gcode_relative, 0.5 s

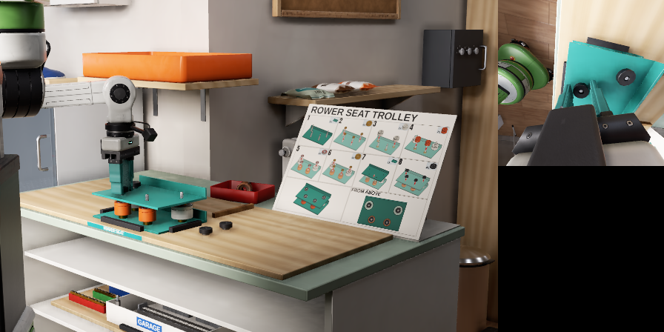R 675 -174 91, 0 0 -100, 90 -43 0, 35. Base. Camera -1092 -309 449, 98 -9 -17, -9 -100 0

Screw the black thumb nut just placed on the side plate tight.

G91 G1 X-0.2 Y-0.2 Z-0.1 A0.1 B0.1 C0.6 S14.8
